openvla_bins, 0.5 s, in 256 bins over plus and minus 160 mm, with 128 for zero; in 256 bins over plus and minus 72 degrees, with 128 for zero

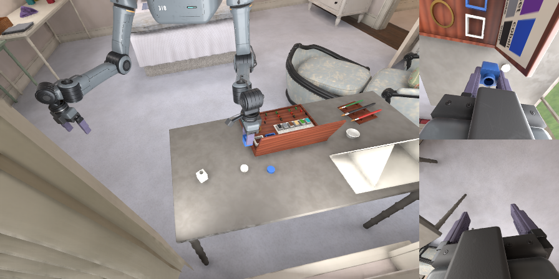R -625 -49 938, 9 65 76, -97 -12 22, 94. L 167 -6 859, 9 65 75, 19 73 -66, 37. Base. Camera 789, -9 -65 -75

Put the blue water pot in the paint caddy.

128 128 128 128 128 128 255 197 95 168 128 127 127 75 128 128 128
